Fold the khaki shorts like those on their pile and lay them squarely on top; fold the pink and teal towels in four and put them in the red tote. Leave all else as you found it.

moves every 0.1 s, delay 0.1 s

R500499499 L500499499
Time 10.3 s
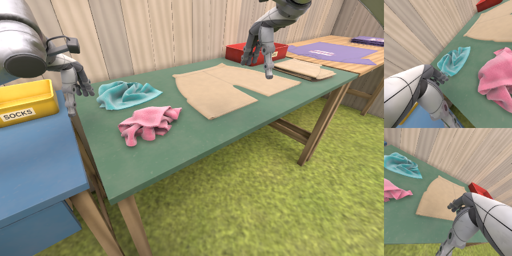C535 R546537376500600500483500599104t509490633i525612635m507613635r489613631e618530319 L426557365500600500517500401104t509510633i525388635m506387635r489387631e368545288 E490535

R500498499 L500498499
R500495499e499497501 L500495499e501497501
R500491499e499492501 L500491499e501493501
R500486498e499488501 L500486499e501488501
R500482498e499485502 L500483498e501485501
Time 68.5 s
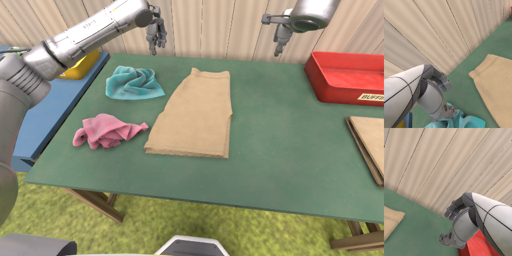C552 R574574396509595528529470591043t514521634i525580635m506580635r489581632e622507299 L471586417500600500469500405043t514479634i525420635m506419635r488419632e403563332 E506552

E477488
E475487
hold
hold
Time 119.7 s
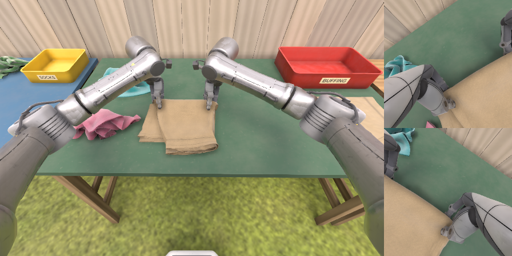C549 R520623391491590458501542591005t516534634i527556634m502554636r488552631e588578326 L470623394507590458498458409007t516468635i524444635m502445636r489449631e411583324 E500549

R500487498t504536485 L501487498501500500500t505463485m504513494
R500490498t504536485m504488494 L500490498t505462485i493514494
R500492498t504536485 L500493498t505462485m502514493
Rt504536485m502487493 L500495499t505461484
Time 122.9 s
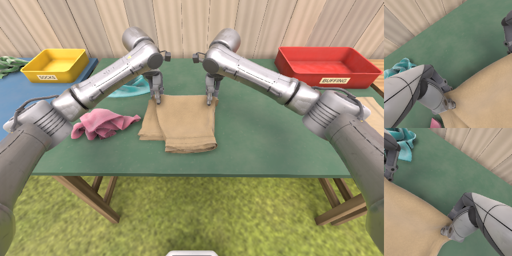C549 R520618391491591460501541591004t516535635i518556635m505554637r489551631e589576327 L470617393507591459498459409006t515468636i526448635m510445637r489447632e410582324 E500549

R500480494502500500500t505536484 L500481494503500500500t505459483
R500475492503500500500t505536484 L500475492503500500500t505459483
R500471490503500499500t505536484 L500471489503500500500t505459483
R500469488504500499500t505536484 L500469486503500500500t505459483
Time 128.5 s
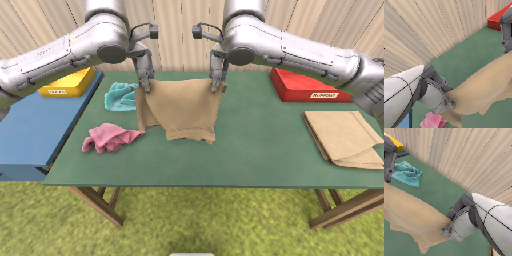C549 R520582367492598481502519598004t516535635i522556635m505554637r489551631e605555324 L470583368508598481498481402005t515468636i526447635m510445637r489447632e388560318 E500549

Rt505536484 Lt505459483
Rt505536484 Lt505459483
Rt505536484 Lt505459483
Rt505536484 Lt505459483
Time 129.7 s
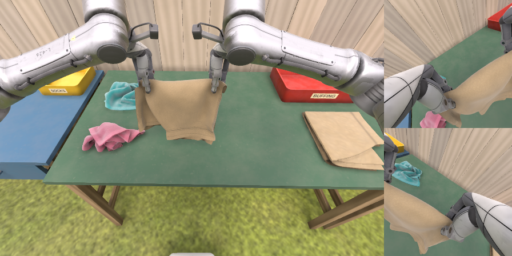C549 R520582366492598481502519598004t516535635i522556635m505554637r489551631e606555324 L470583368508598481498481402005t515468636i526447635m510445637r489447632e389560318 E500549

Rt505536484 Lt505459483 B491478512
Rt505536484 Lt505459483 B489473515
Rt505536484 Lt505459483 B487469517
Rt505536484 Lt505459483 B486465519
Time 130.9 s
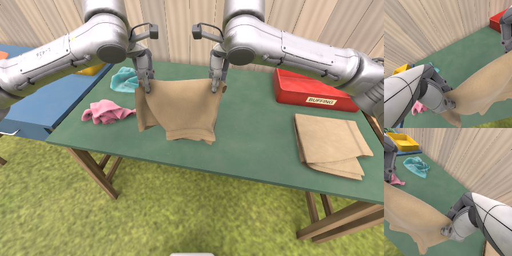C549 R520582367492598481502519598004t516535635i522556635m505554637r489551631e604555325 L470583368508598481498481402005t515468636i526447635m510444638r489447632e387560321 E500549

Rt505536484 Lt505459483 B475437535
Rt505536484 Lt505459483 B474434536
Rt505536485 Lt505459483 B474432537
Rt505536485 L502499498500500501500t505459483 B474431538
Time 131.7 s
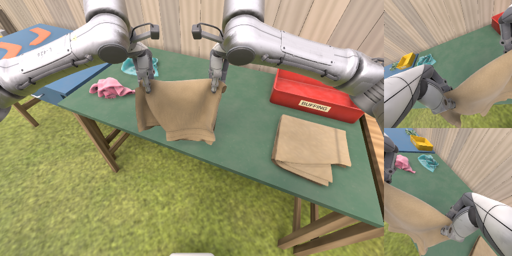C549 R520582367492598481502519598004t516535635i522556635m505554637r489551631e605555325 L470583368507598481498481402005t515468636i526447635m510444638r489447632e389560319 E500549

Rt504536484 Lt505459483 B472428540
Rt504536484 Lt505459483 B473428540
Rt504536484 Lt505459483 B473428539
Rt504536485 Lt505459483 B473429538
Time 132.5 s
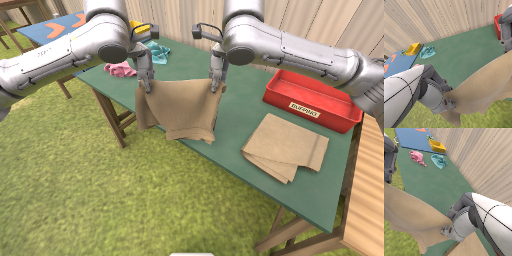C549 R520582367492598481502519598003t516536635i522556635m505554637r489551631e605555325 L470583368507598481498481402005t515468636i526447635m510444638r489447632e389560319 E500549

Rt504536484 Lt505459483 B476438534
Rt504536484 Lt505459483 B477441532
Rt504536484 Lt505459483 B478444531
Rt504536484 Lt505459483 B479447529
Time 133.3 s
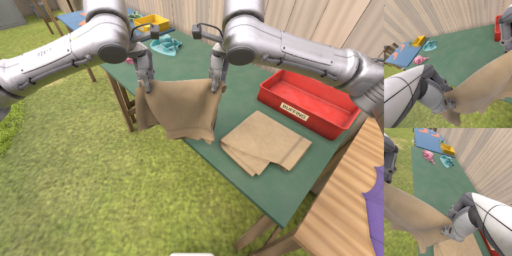C549 R520582367492598481502519598003t516536635i522556635m505554637r489551631e603555325 L470583368507598481498481402005t515467636i526447635m510444638r489447632e387560321 E500549

Rt504536485 Lt505459483 B486465519
Rt504536484 Lt505460483 B487469517
Rt504536484 Lt505460483 B489473515
Rt504536484 Lt505460483 B491478513
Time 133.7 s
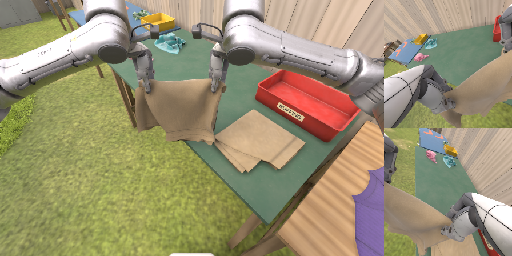C549 R520582367491598481502519598003t516536635i522556635m505554637r489551631e604555325 L470583368507598481498481402005t515468636i526447635m510445638r489447632e388560320 E500549

Rt504536484 Lt505459483 B493482510
Rt504536485 Lt505459483 B494486508
Rt504536485 Lt505460483 B496491505
Rt504536484 Lt505460483 B498495503
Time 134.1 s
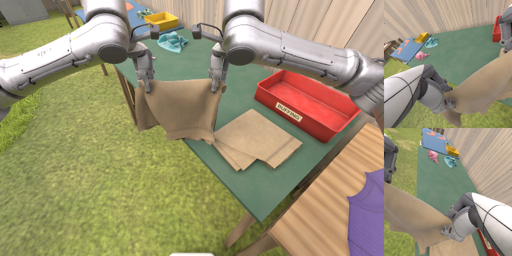C549 R520582367491598481502519598003t516536635i522556635m505554637r489551631e604555325 L470583368507598481498481402005t515467636i526447635m510445638r489447632e388560319 E500549

Rt504536484 Lt505460483
Rt504536484 Lt505459483
Rt504536484 Lt505459483
Rt504536484 Lt505460483
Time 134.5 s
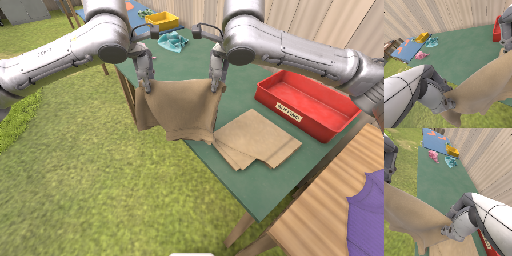C549 R520582367492598481502519598003t516536635i522556635m505554637r489551631e605555324 L470583368507598481498481402005t515467636i526447635m510444638r489447632e389560319 E500549

Rt504536484 Lt505460483
Rt504536484 Lt505460483
Rt504536484 Lt505459483
Rt504536484 Lt505459483
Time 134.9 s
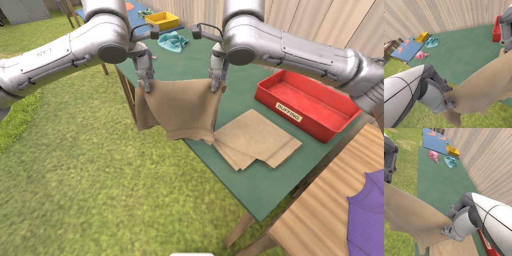C549 R520582367492598481502519598003t516536635i522556635m505554637r489551631e605555325 L470583368507598481498481402005t515467636i526447635m510444638r489447632e389560319 E500549

Rt504536484 Lt505460483
Rt504536484 Lt505460483
Rt504536484 Lt505460483
Rt504536484 Lt505459483
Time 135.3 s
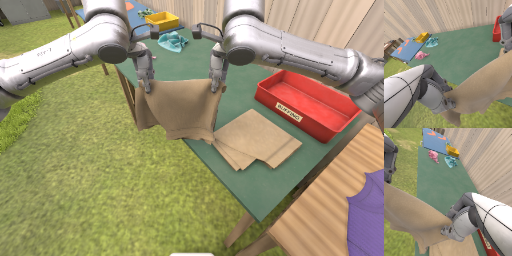C549 R520582367492598481502519598003t516536635i522556635m505554637r489551631e605555324 L470583368507598481498481402005t515468636i526447635m510445637r489447632e389560319 E500549

Rt504536484 Lt505459483
Rt504536484 Lt505460483 E488502
Rt504536484 Lt505460483 E463506
Rt504536484 Lt505460483 E436510
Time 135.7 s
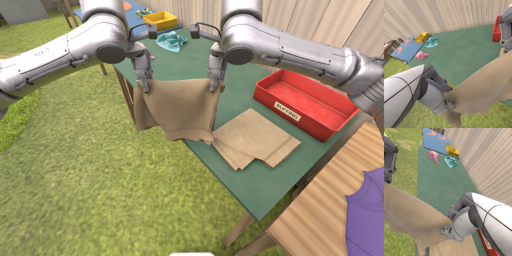C549 R509582368493598480494519598003t516536635i522556635m505554637r489551631e598555332 L460582365509598481505481402005t515468636i526447635m510445637r489447632e382560310 E496549

Rt504536484 Lt505459483 E423511
Rt504536484 Lt505459483 E433509
Rt504536484 Lt505460483
Rt504536484 Lt505460483
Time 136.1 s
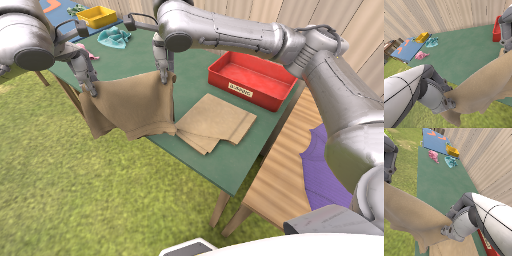C551 R474581366498598479469519593003t516536635i522556635m505554637r489551631e568555354 L427582350513598484530481407005t515468636i526447635m510445638r489447632e366559277 E481551

Rt504536484 Lt505460483
Rt504536484 Lt505459483
Rt504536484 Lt505459483
Rt504536484 Lt505460483
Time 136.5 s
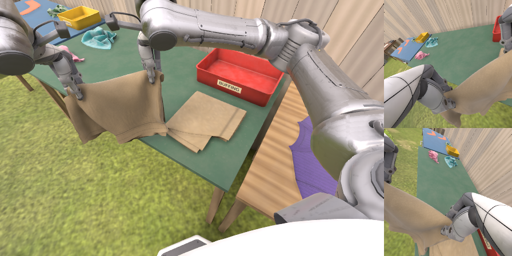C552 R472581365499598479468519593003t516536635i522556635m505554637r489551631e567555355 L425582349514598484532481407005t515467636i526447635m510444638r489447632e366559275 E480552

Rt504536484 Lt505460483
Rt504536484 Lt505460483
Rt504536484 Lt505459483
Rt504536484 Lt505459483
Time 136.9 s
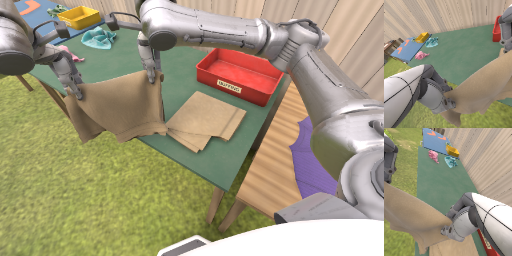C552 R472581365499598479468519593003t516536635i522556635m505554637r489551631e567555355 L425582349514598484532481407005t515467636i526447635m510444638r489447632e366559275 E480552

Rt504536484 Lt505460483
Rt504536484 Lt505460483
Rt504536484 Lt505460483
Rt504536484 Lt505459483
Rt504536484 Lt505459483
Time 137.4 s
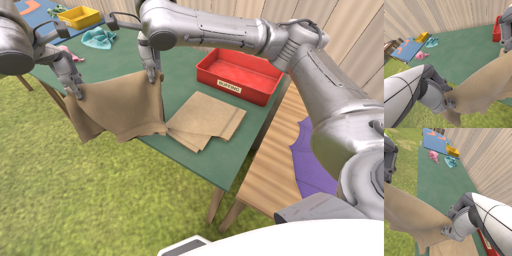C552 R472581365499598479468519593003t516536635i522556635m505554637r489551631e567555355 L425582349514598484532481407005t515467636i526447635m510444638r489447632e366559275 E480552

Rt504536484 Lt505460483
Rt504536484 Lt505460483
Rt504536484 Lt505460483
Rt504536484 Lt505459483
Rt504536484 Lt505459483
Rt504536484 Lt505460483
Rt504536484 Lt505460483
Rt504536484 Lt505460483
Rt504536484 Lt505459483
Rt504536484 Lt505459483
Rt504536484 Lt505460483
Rt504536484 Lt505460483
Rt504536484 Lt505460483
Rt504536484 Lt505459483
Rt504536484 Lt505459483
Rt504536484 Lt505460483
Rt504536484 Lt505460483
Rt504536484 Lt505460483
Rt504536484 Lt505459483
Rt504536484 Lt505459483
Rt504536484 Lt505460483
Rt504536484 Lt505460483
Rt504536484 Lt505460483
Rt504536484 Lt505459483
Rt504536484 Lt505459483
Rt504536484 Lt505459483
Rt504536484 Lt505460483
Rt504536484 Lt505460483
Rt504536484 Lt505460483
Rt504536484 Lt505459483
Rt504536484 Lt505459483
Rt504536484 Lt505460483
Rt504536484 Lt505460483
Rt504536484 Lt505460483
Rt504536484 Lt505459483
Rt504536484 Lt505459483
Rt504536484 Lt505460483
Rt504536484 Lt505460483
Rt504536484 Lt505460483
Rt504536484 Lt505459483
Rt504536484 Lt505459483
Rt504536484 Lt505460483
Rt504536484 Lt505460483
Rt504536484 Lt505460483
Rt504536484 Lt505459483
Rt504536484 Lt505459483
Rt504536484 Lt505460483
Rt504536484 Lt505460483
Rt504536484 Lt505460483
Rt504536484 Lt505459483
Rt504536484 Lt505459483
Rt504536484 Lt505460483
Rt504536484 Lt505460483
Rt504536484 Lt505460483
Rt504536484 Lt505459483
Rt504536484 Lt505459483
Rt504536484 Lt505460483
Rt504536484 Lt505460483
Rt504536484 Lt505460483
R504499500500499500500t504536484 L504499499500499500500t505459483
R509499502500498500500t504536484 L510499499500498500500t505459483
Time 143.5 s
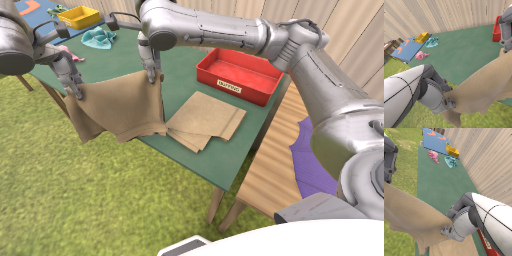C552 R473581365499598479468519593003t516536635i522556635m505554637r489551631e568555355 L426582349514598484532481407005t515467636i526447635m510445638r489447632e366559276 E480552

R516500505500497500500t504536484 L518499499500497500500t505460483e507494511
R522501508500495500500t504536484 L526500499500495500500t505460483e508486514
R528501509500493500500t504536484 L533500499500494500500t505460483e513483519
R532501511499493500500t504536484 L538501499500493500500t505459483e517482523
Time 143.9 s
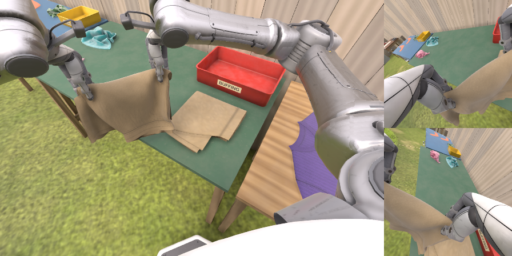C552 R483583369501598479460519590003t516536635i522556635m505554637r489551631e577556353 L437583349515598485539481410005t515468636i526447635m510445637r489447632e370555281 E480552

R534501512499492500500t504536484 L540500500500492500500t505459483e521479526
R534503512500492500500t504536484 L540502500500492500500t505460483e522476526
R533500512500492500500t504536484 L539500500500492500500t505460483e523472524
R533501511500492500500t504536484 L539501499500492500500t505460483e526476524
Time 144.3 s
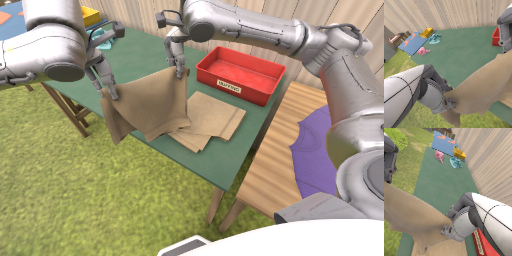C552 R495583374503598479452520585003t516536635i522556635m505554637r489551631e591555348 L452584350516598487548481414005t515467636i526447635m510445637r489447632e378544291 E480552

R532501511500492500500t504536484 L539500499500492499500t505460483e528478523
R532501511500493500500t504536484 L539501500500492499500t505460483e531483523
R532501511500493500500t504536484 L539501500500493500500t505460483e534485523
R531501511500492500500t504536484 L539501500500493500500t505460483e535483521
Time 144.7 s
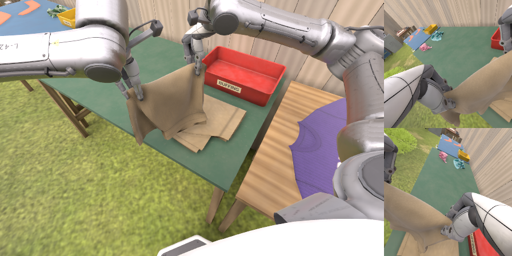C552 R509584379505598479443520579003t516536635i522556635m505554637r489551631e603554342 L469584350518598489557480421005t515467636i526447635m510445637r489447632e392536301 E480552

R531501511500492500500t504536484 L539501500500492500500t505460483e535484519
R530500510500493500500t504536484 L538501499500492499500t505460483e538482517
R530501510500493500500t504536484 L538501499500493499500t505460483e538483515
R529501509500492500500t504536484 L538500500501493500500t505460483
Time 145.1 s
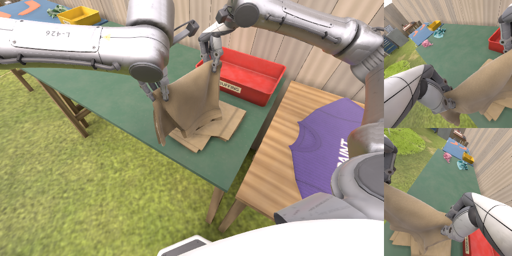C552 R522585384507598480434520573003t516536635i522556635m505554637r489551631e612552336 L485586350519598490566480427005t515467636i526447635m510445637r489447632e407528308 E480552

R530501510500492499500t504536484 L539500501500492500500t505460483
R530501510500493499500t504536484 L539501501500492500500t505460483e542496512
R531500510501493500500t504536484 L542501501500493500500t505460483e546485508
R534500511501493500500t504536484 L546500500501493500500t505460483e552483506
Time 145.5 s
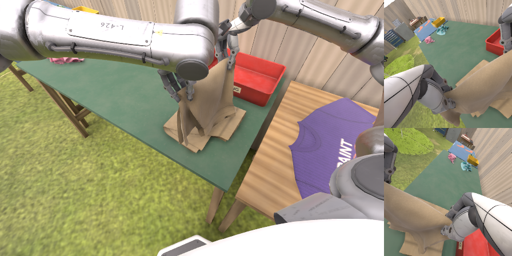C552 R535587389509598481427520565003t516536635i522556635m505554637r489551631e619550330 L502587351519598492573480435005t515467636i526447635m510445637r489447632e426524313 E480552

R536499511500492500500t504536484 L548500500501493499500t505460483e555482503
R534500510500492500500t504536484 L545500501501492499500t505460483e553489501
R526501508500493500500t504536484 L535501501500493499500t505460483e542498500
R515504505500494499500t504536484 L522503500500494500500t505460483
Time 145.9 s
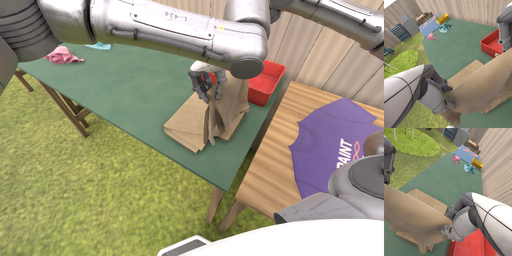C552 R549587394511598482420519557003t516536635i522556635m505554637r489551631e623548326 L521587352520598495580480443005t515467636i526447635m510445637r489447632e447519314 E480552

R505511502500496499500t504536484 L509511500501496500500t505460483
R499521500t504536484 L500521500501498499500t505460483
R498524500t504536484 L496525500t505460483
R497521500t504536484 L497522500t505460483
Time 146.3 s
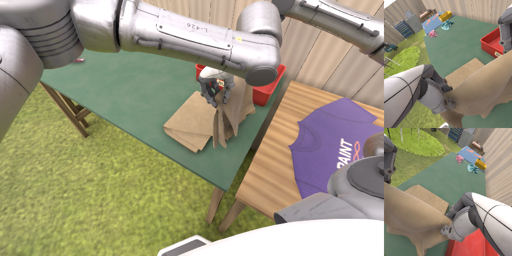C552 R551595395512598482418520554003t516536635i522556635m505554637r489551631e623552326 L523595353521598496582480446005t515467636i526447635m510445637r489447632e450524315 E480552

R498513500t504536484 L498513499t505460483
R499505498t504536484 L498504498500500500500t505460483
Rt504536484 Lt505460483
Rt504536484 L499498498t505460483
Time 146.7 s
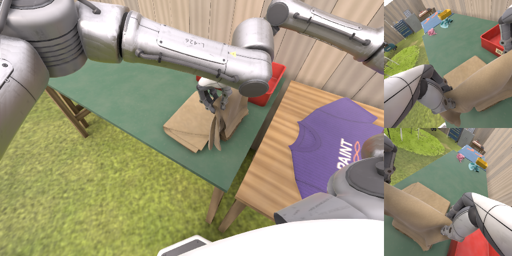C552 R550599395512598482418520554003t516536635i522556635m505554637r489551631e623553326 L523599353521598496582480446005t515467636i526447635m510445637r489447632e450526315 E480552

Rt504536484 Lt505460483
Rt504536484 Lt505460483
R499498499t504536484 Lt505460483
R498498499t504536484 L498498498t505460483
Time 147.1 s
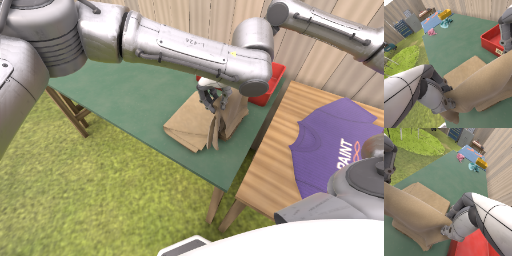C552 R550599395512598482418520554003t516536635i522556635m505554637r489551631e623553326 L523599353521598496582480446005t515467636i526447635m510445637r489447632e450526315 E480552

Rt504536484 L498498498t505460483
Rt504536484 Lt505460483
Rt504536484 Lt505460483
Rt504536484 Lt505460483
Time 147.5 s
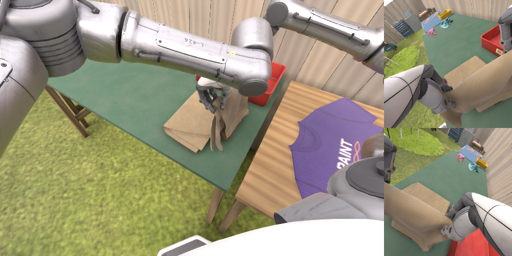C552 R550599395512598482418520554003t516536635i522556635m505554637r489551631e623554326 L523599353521598496582480446005t515467636i526447635m510445637r489447632e450526315 E480552

Rt504536484 Lt505460483
Rt504536484 Lt505460483
Rt504536484 Lt505460483
Rt504536484 Lt505460483
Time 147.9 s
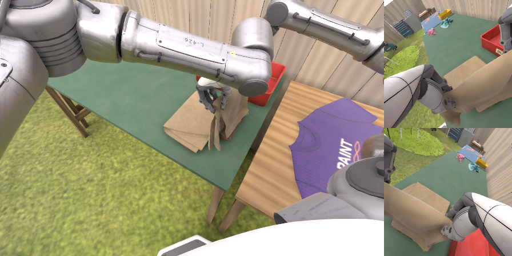C552 R550599395512598482418520554003t516536635i522556635m505554637r489551631e623554326 L523599353521598496582480446005t515467636i526447635m510445637r489447632e450526315 E480552

Rt504536484 Lt505460483
R499499498t504536484 L499500499t505460483
R499503498499499498500t504536484 L499503499499500498500t505460483
R499508499498499496500t504536484 L498508499498500496500t505460483
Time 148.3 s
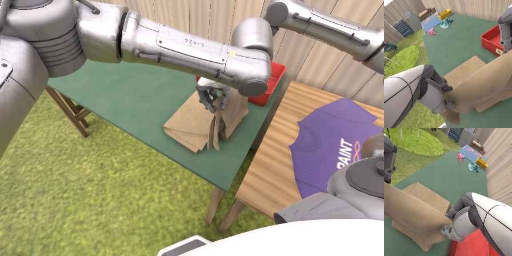C552 R550600395513597482418521554003t516536635i522556635m505554637r489551631e622554327 L523600353522598495582479446005t515467636i526447635m510445637r489447632e449527315 E480552

R497513500497500494500t504536484 L497514500496500494500t505460483
R495517500496500493500t504536484 L496518500495500492500t505460483
R494519501495499491500t504536484 L495519501495499491500t505460483
R492518503495499492500t504536484 L492518503495499492500t505460483
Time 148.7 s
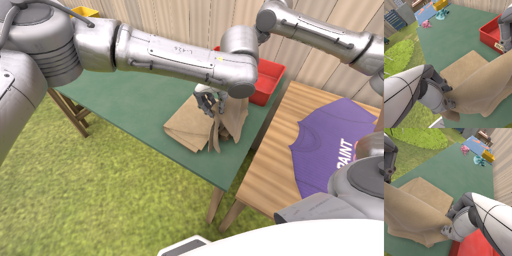C552 R549608396524594475421534551003t516536635i522556635m505554637r489551631e617557331 L522608354533594488579466449005t515467636i526447635m510445637r489447632e444534316 E480552

R489516505496500494500t504536484 L488517505496500494500t505460483
R484514508498500496500t504536484 L484515508t505460483
R481513510t504536484 L480513510499500498500t505460483e487508500
R478512511500500498500t504536484 L478512512499500498500t505460483
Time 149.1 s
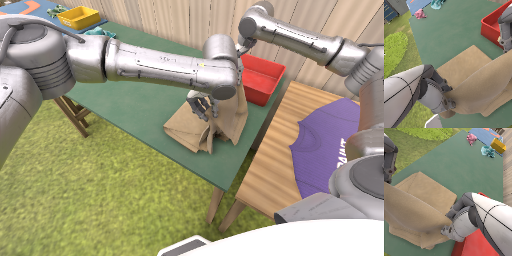C552 R543614399528592472423539550003t516536635i522556635m505554637r489551631e608562337 L516614357537592485577461450005t515467636i526447635m510445637r489447632e437539317 E480552

R479512511t504536484 L479512511t505460483
R480512511499499499500t504536484 L480512511500499498500t505460483
R481512511499499499500t504536484 L481512510t505460483
R481512510500500499500t504536484 L481512511500500499500t505460483
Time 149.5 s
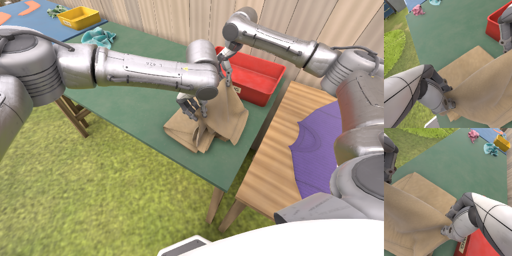C552 R534620405531590470424542549003t516536635i522556635m505554637r489551631e598566343 L507620363539591484576458450005t515467636i526447635m510445637r489447632e431543316 E480552

R481512510500500499500t504536484 L481513510499500499500t505460483
R483513509500500499500t504536484 L482514509t505460483
R484515508500500499500t504536484 L483515509500500499500t505460483
R484515508t504536484 L484516508t505460483
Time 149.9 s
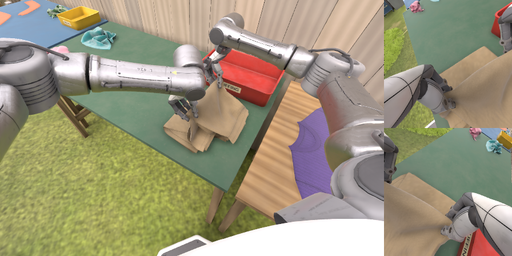C552 R527627410532590469424543549003t516536635i522556635m505554637r489551631e589570346 L500627368540590483575457451005t515467636i526447635m510445637r489447632e427548315 E480552

R485517507t504536484 L486516507t505460483
R487518506t504536484 L487517506t505460483
R489517505t504536484 L489517506t505460483
R490514504t504536484 L490515505t505460483
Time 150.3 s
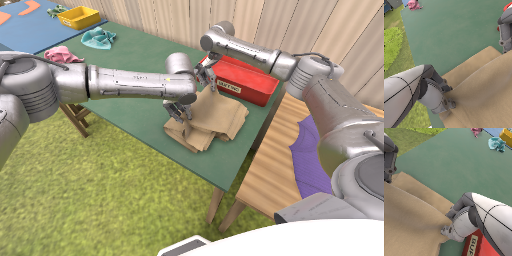C552 R522635413532590469424543549003t516536635i522556635m505554637r489551631e581573348 L495635372540590483575457450005t515467636i526447635m510445637r489447632e425553315 E480552

R493511503t504536484 L493511502t505460483e503506501
R495507501t504536484 L495507501t505460483
Rt504536484 L497503500t505460483
R499499499t504536484 Lt505460483
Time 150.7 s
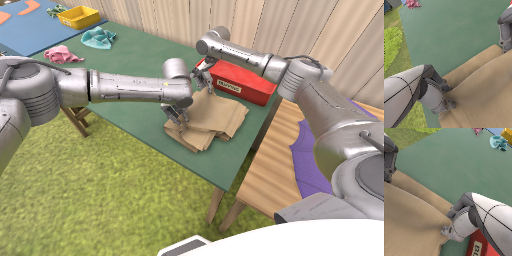C552 R521637414532590470424543549003t516536635i522556635m505554637r489551631e578575348 L494637372540590483575457450005t515467636i526447635m510445637r489447632e425554314 E480552

Rt504536484 Lt505460483
Rt504536484 Lt505460483
Rt504536484 Lt505460483
Rt504536484 Lt505460483
Rt504536484 Lt505460483
Rt504536484 Lt505460483
Rt504536484 Lt505460483
Rt504536484 Lt505460483
Rt504536484 Lt505460483
Rt504536484 Lt505460483
Rt504536484 Lt505460483
Rt504536484 Lt505460483
Rt504536484 Lt505460483
Rt504536484 Lt505460483
Rt504536484 Lt505460483
Rt504536484 Lt505460483
Rt504536484 Lt505460483
Rt504536484 Lt505460483
Rt504536484 Lt505460483
Rt504536484 Lt505460483
Rt504536484 Lt505460483
Rt504536484 Lt505460483
Rt504536484 Lt505460483
Rt504536484 Lt505460483
Rt504536484 Lt505460483
Rt504536484 Lt505460483
Rt504536484 Lt505460483
Rt504536484 Lt505460483
Rt504536484 Lt505460483
Rt504536484 Lt505460483
Rt504536484 Lt505460483
Rt504536484 Lt505460483
Rt504536484 Lt505460483
Rt504536484 Lt505460483
Rt504536484 Lt505460483
Rt504536484 Lt505460483
Rt504536484 Lt505460483
Rt504536484 Lt505460483
Rt504536484 Lt505460483
Rt504536484 Lt505460483
Rt504536484 Lt505460483
R499499498501500502500t504536484 L500499498501500502500t505460483
R499500498502500504500t504536484 L499500498502500504500t505460483
R500500498504500505500t504536484 L499500498504500505500t505460483
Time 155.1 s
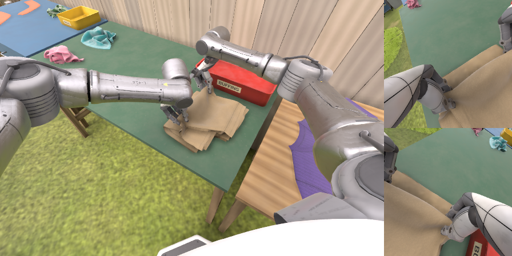C552 R520637414529591471423540550003t516536635i522556635m505554637r489551631e579576348 L494637372538591484576460450005t515467636i526447635m510445637r489447632e426554315 E480552

R500500498505500506500t504536484e511503496 L499500499505499507500t505460483
R498500498505500508500t504536484 L498501498505499508500t505460483
R498501498505500509500t504536484 L498501498505500509500t505460483
R499501499506500510500t504536484 L499502498506500509500t505460483
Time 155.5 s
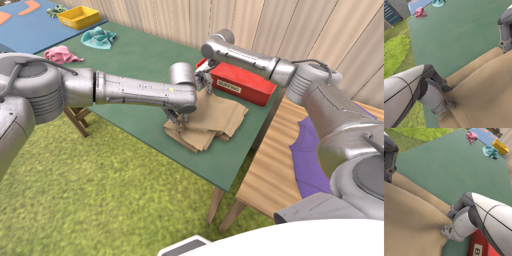C552 R519638414519596478420528552003t516536635i522556635m505554637r489551631e586578345 L492638373528596491580472448005t515467636i526447635m510445637r489447632e429553316 E480552

R499502498506500510500t504536484 L499501498506500509500t505460483
R499502498506500510500t504536485 L499502498506500509500t505460483
R498502498506500509500t504536485 L498502498506500510500t505460483
R498502498506500509500t504536485 L498502498506500510500t505460483
